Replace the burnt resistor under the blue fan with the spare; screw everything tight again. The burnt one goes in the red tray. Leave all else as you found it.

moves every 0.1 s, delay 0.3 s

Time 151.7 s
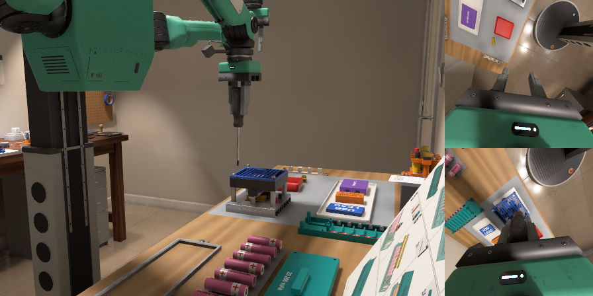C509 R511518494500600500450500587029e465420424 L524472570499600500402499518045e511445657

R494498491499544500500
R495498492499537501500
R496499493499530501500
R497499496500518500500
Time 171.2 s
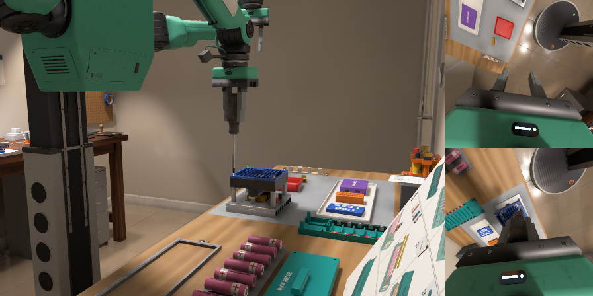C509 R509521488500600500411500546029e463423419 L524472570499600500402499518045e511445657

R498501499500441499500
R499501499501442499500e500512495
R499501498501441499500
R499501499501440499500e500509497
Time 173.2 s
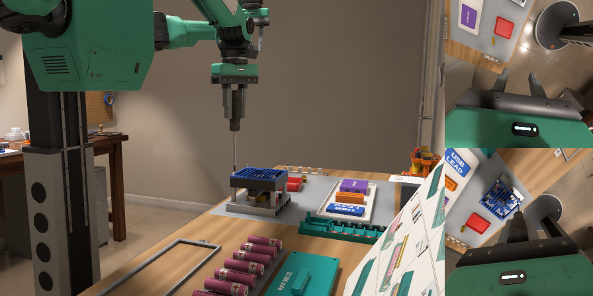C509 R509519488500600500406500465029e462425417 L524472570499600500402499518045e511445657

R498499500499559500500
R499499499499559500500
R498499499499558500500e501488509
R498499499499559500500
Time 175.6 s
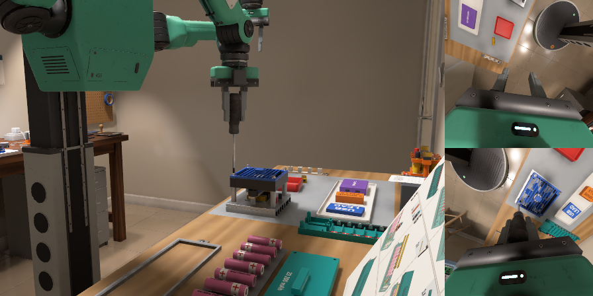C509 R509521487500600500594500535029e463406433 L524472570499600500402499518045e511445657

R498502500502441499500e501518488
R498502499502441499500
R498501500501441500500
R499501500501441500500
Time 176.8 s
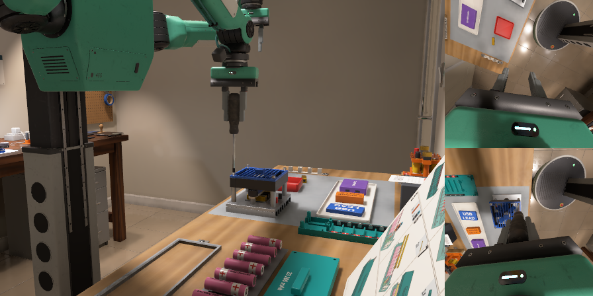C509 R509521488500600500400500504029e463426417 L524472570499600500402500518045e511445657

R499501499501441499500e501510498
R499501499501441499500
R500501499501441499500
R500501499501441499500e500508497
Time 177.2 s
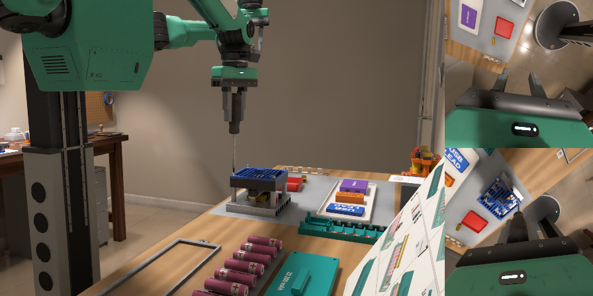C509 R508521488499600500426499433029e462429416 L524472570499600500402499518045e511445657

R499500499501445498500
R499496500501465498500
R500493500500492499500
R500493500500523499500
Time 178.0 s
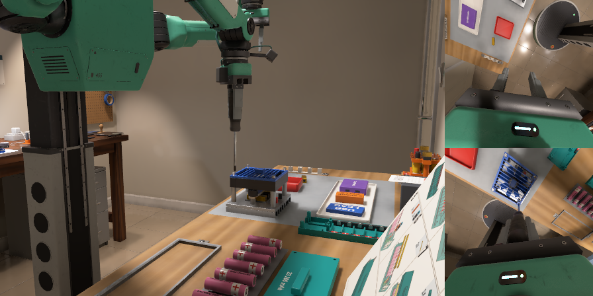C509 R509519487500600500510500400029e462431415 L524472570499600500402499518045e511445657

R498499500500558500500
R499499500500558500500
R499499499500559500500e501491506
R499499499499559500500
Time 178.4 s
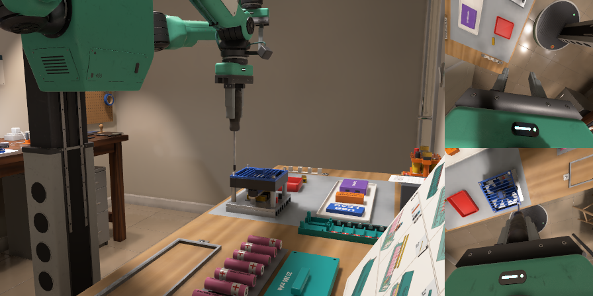C509 R509519487499600500430499428029e462427416 L524472570499600500402499518045e511445657

R498498500499558500500
R498499500499558500500
R498499499499559500500e501488508
R499499499500559500500
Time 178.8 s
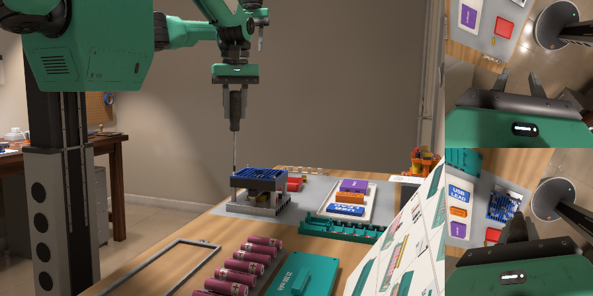C509 R509519487500600500400500498029e462424418 L524472570499600500402499518045e511445657

R498499499500559500500
R499499499499558500500e502486511
R498499499499559500500
R499499500499559500500
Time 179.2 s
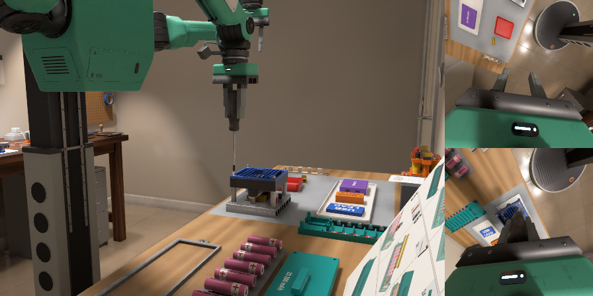C509 R509519487500600500435500576029e462419421 L524472570499600500402499518045e511445657

R498499500500559500500e501485515
R498499499499558500500
R498499499499558501500
R498499499499558500500
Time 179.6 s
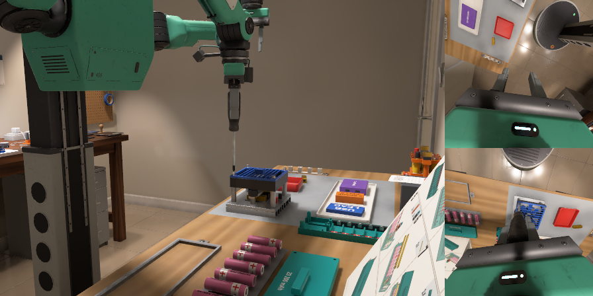C509 R509519487500600500518500598029e462412425 L524472570499600500402499518045e511445657

R499499499499554500500
R499499500500534500500e501496506
R498499500500512500500
hold
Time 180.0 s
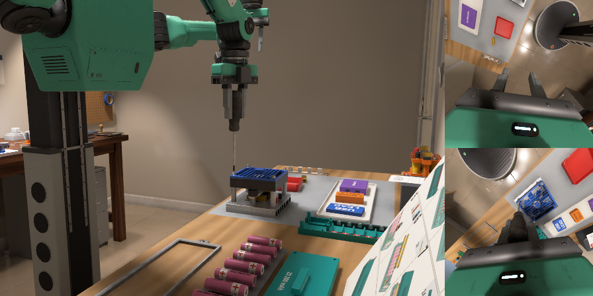C509 R509519487500600500592500539029e462403435 L524472570499600500402499518045e511445657

hold
R498502500
R498505501500496500500
R498505500501476500500
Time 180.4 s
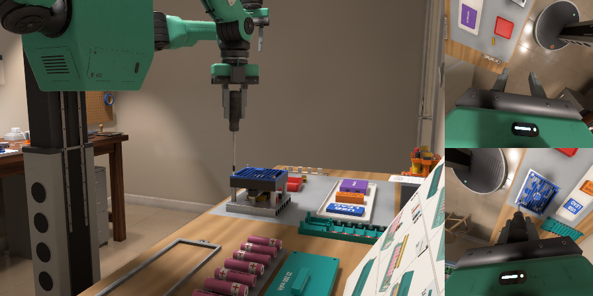C509 R509519487500600500598500520029e462403435 L524472570499600500402499518045e511445657

R498503500501453500500
R498502500502443500500
R498502499502441500500
R498502499502441500500e501520485
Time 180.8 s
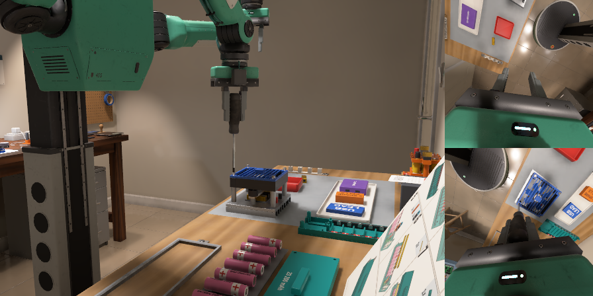C509 R509521487500600499590500543029e463407432 L524472570499600500402499518045e511445657

R498502500501441500500
R498502500501441500500
R498501500501441500500
R498501499501441500500e500517489
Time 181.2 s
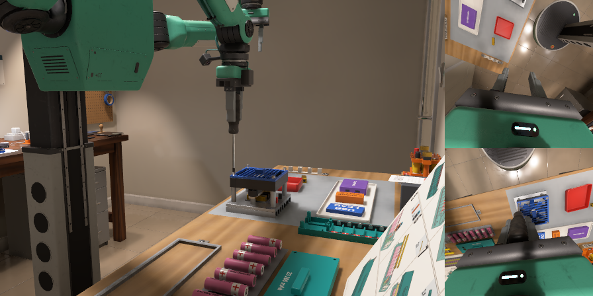C509 R509521487500600500523500597029e463414425 L524472570499600500402499518045e511445657

R498501499501441500500
R498501499501441500500e500515492
R499501499501441500500
R499501499501441500500e501514494
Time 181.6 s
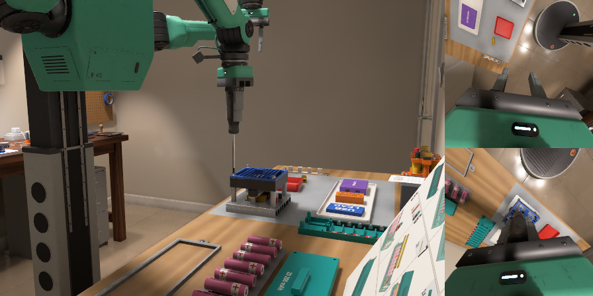C509 R509521488500600500449501586029e463419422 L524472570499600500402499518045e511445657

R499501499501441500500
R498501499501441499500
R498501499501441499500e500511496
R499501499501441499500
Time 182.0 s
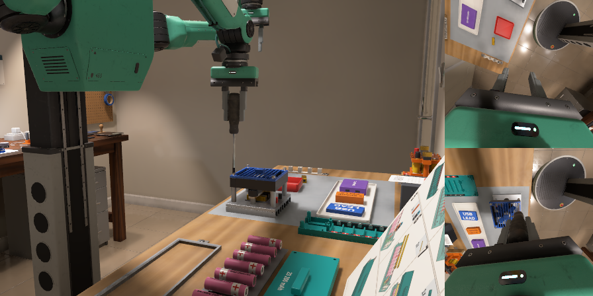C509 R509521488500600500401500515029e463425418 L524472570499600500402500518045e511445657

R499501499501441500500e501509498
R499501499501441499500
R499501500501441499500
R499501500501441499500e501510498
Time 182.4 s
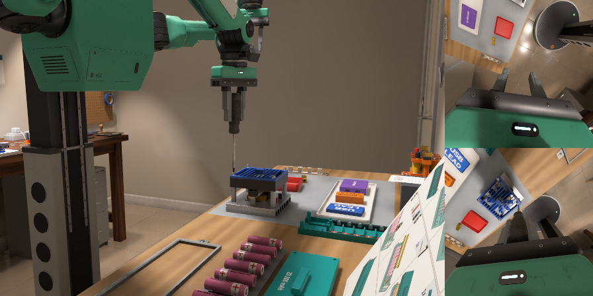C509 R508521488499600500426500433029e462429416 L524472570499600500402499518045e511445657

R499500499501445499500
R499496499501466499500
R499493500501491499500
R499493500500521499500e500492503
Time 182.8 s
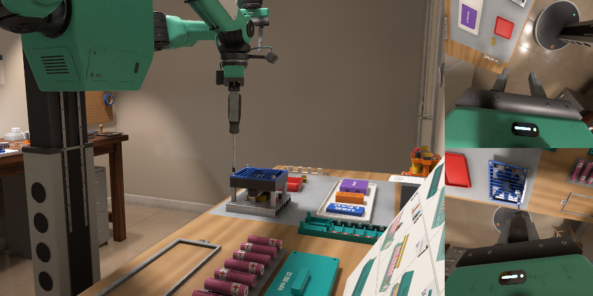C509 R508521487499600499515499401029e462433414 L524472570499600500402499518045e511445657

R498496500499543500500
R498498500499552500500
R499499500500554500500
R499499499500555500500e501493504
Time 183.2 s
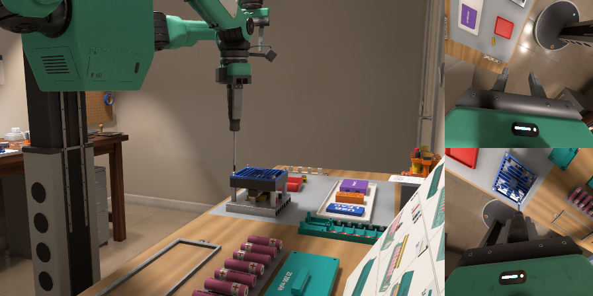C509 R509519487500600500512500401029e462430415 L524472570499600500402499518045e511445657

R498499499500555500500
R498499500500554500500
R498499500500554500500e501492505
R499499499499555500500
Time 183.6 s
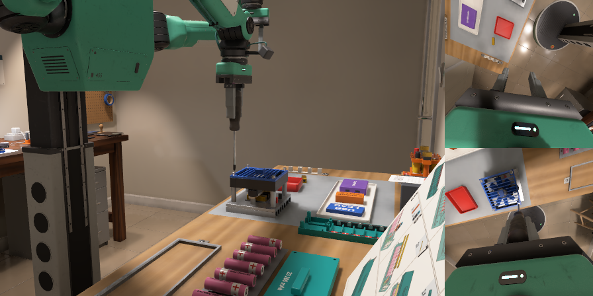C509 R509519488500600500444500417029e462428416 L524472570499600500402499518045e511445657

R499499499499555501500
R499499500500555500500e501491506
R498499500500555500500
R498499499499554500500
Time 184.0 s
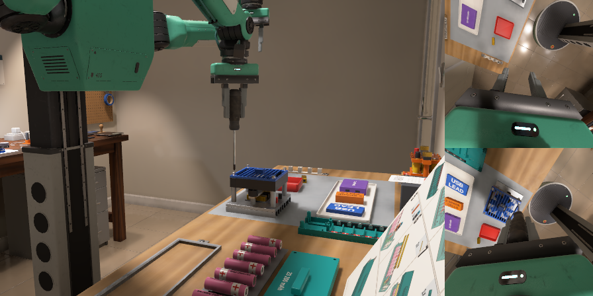C509 R509519487500600500400500495029e462424418 L524472570499600500402499518045e511445657

R498499499499554500500e501488509
R498499499499555500500
R499499500499551500500
R499499500500531500500
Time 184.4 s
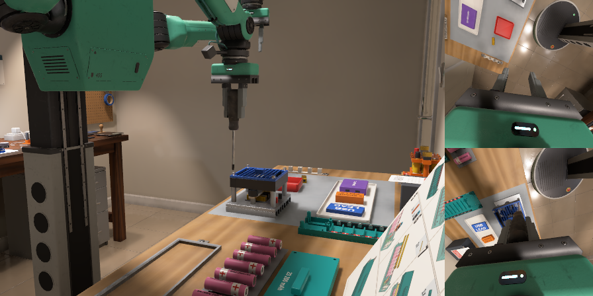C509 R509519488500600500422500562029e462420420 L524472570499600500402499518045e511445657

R499499499500511500500
R498499499500502500500
hold
hold
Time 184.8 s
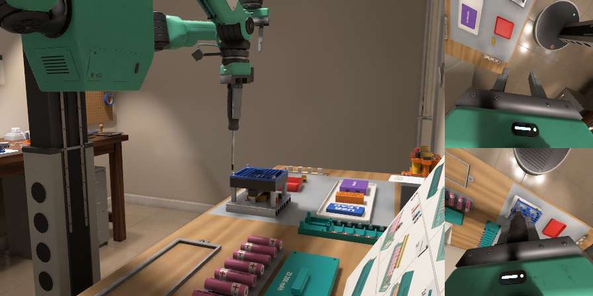C509 R509519488500600500479500598029e462415423 L524472570499600500402499518045e511445657

R499500500
R500501499
R500503499
R499504499500496500500
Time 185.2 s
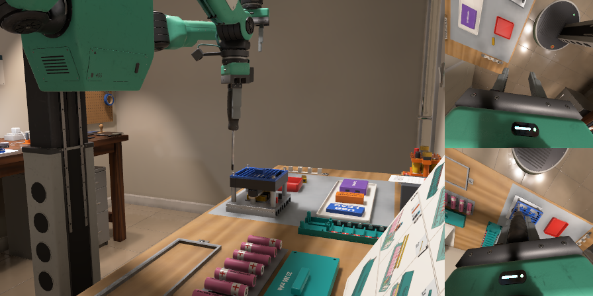C509 R509519488500600500480500598029e462415423 L524472570499600500402499518045e511445657

R499503500500477500500e502508497
R499502500501456499500
R498502500501447499500e501514493
R498501499501445500500
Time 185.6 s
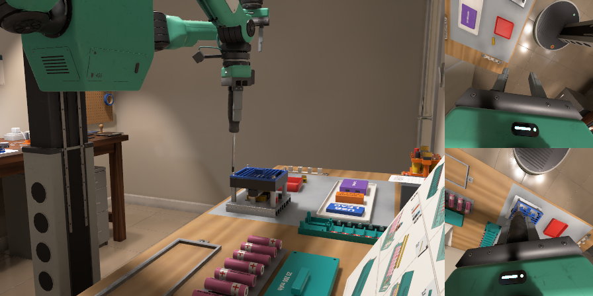C509 R509521488500600500466500594029e463417423 L524472570499600500402499518045e511445657

R498501499500444500500
R498501499500444499500e501512495
R498501498500445499500
R499501498500445499500
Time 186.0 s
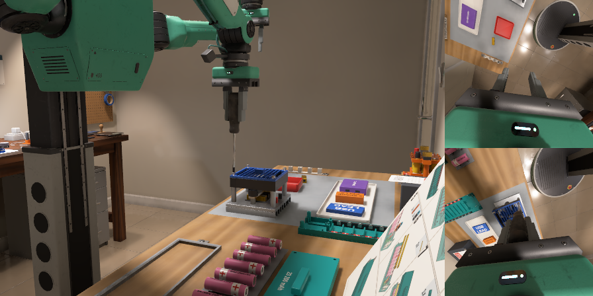C509 R509521488500600501408499539029e463423419 L524472570499600500402499518045e511445657

R499501498500444499500e501509497
R499500498500444499500
R499499498500445498500
R499499498500445498500e500507498
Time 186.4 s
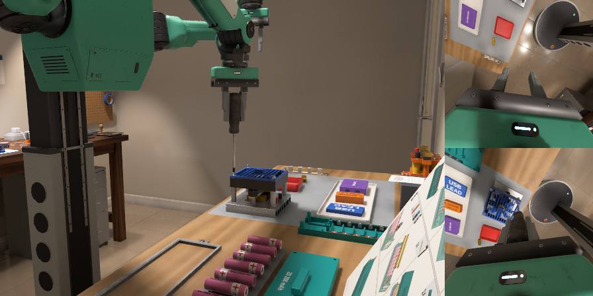C509 R508521488499600501405499467029e463427417 L524472570499600500402500518045e511445657

R500499498500445498500
R500499498500444498500
R501499499501444498500e500506498
R501499499501448498500
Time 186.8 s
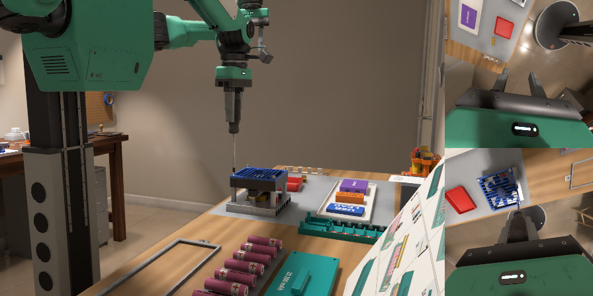C509 R508521488498600500461500408029e462430416 L524472570499600500402499518045e511445657

R501499500501468498500
R500499500500489498500
hold
hold
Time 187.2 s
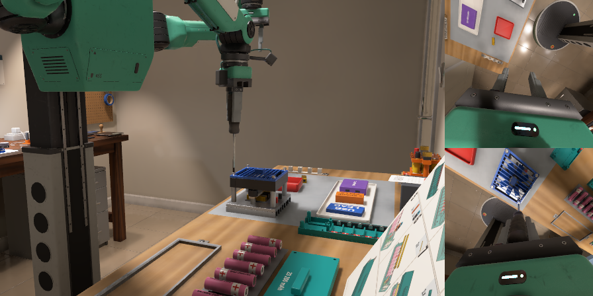C509 R508521487498600499537500407029e462433415 L524472570499600500402499518045e511445657

R500487499501502498500
R497473497501504498500
R484464488500515499500e482476487
R472461478500529500500e471470479
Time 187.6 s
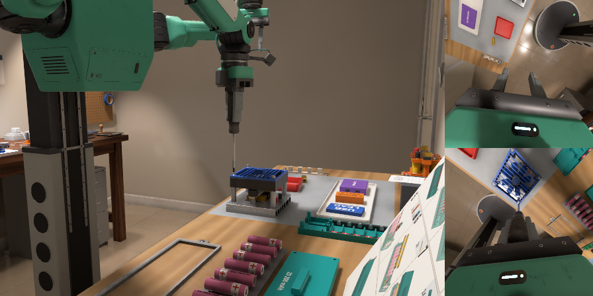C509 R508521487498600499540500409029e462433415 L524472570499600500402499518045e511445657

R464462471500537500500e462471474
R460464468500541501500e457473474
R459464467499543501500
R460464468499544501500
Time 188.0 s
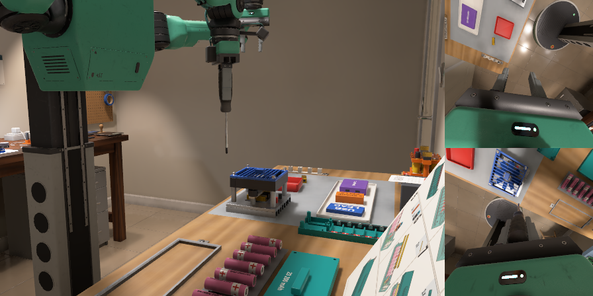C509 R501506481500600500511500401029e454423408 L524472570499600500402499518045e511445657

R460464468500544501500
R459464468500543501500e440482479 L499500497500500499473
R459464468499543501500e439484483 L502503483
R459464467499543501500e437489486 L506507467
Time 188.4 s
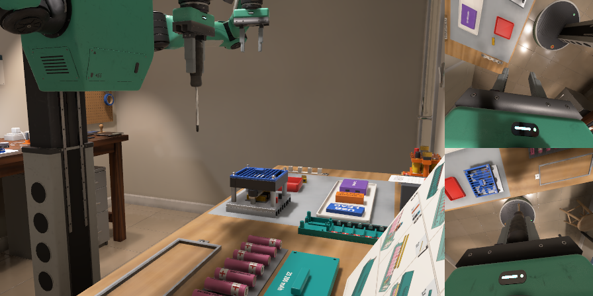C509 R484490467500600500449500414029e433412397 L524472570499600500402499518045e511445657

R460465466500543501500e435495488 L511510453
R460465466500544501500e435502490 L514513444
R460464467499544500500e437508492 L514514440500499500500
R459464468499543501500e440512495 L513514441
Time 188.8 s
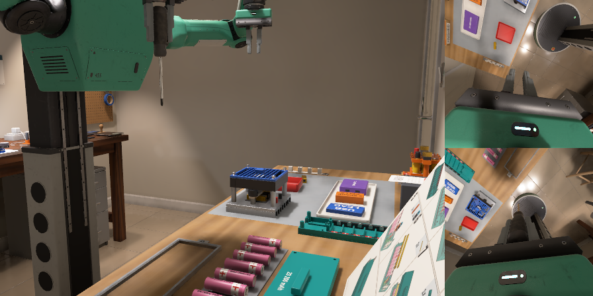C509 R464473451500600500405500469029e398405387 L527475557500600500402500518018e520445647

R459463469499543501500 L513514442
R461464470499542501500e455527494 L514514442
R466468473499538500500 L515514442
R473475477500530501500 L515513443500499499500
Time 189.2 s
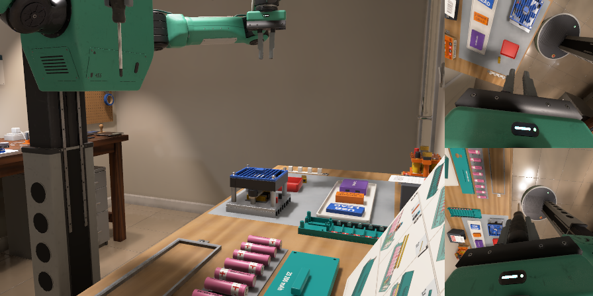C509 R449460439500600501403500525029e377408385 L533481534499600500401499517018e531445629

R484485488500517501500 L513512451
R494494497499506501500 L510509463
L506505481
L502501496
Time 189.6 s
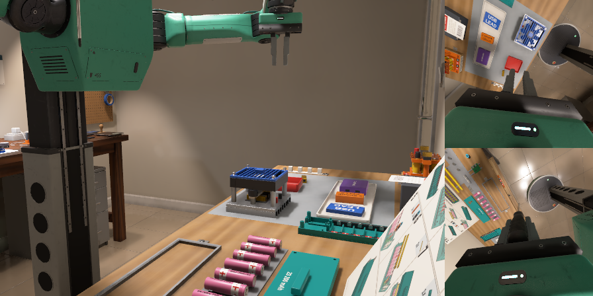C509 R436448428500600501427500569029e360420383 L539487509500600501401499516018e538447604

hold
hold
hold
hold
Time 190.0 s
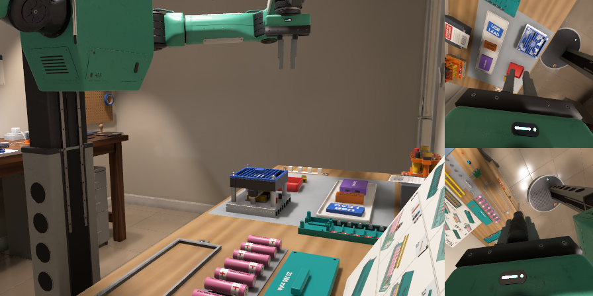C509 R435447428500600500429500570029e359420383 L542489501500600501401500516018e540448593

R501499501
R501499503
R500499503
hold
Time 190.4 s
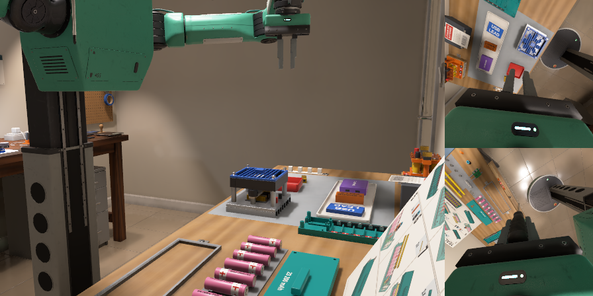C509 R435447427500600500429500571029e359420383 L541489501500600501401500516018e540448593

hold
hold
R499500501 L499500501
R499503502e501504500 L499503501e500503499
R499508502e501509500 L499509502e500508499
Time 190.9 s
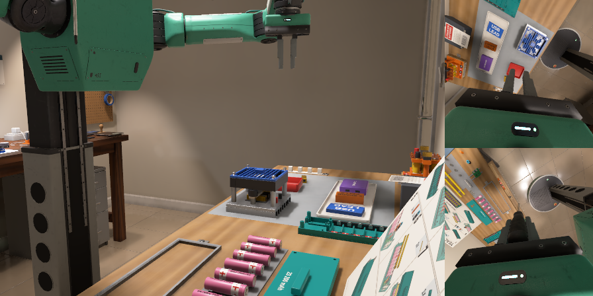C509 R436447428500600500429500570029e359420383 L541489501500600500401500516018e540448593

R500513502e501514500 L500514502e500515500
R500517502e501518500 L500517501e500519499
R499522502e501522500 L499522501e500524499
R499525501e501524499 L499525502e500526499
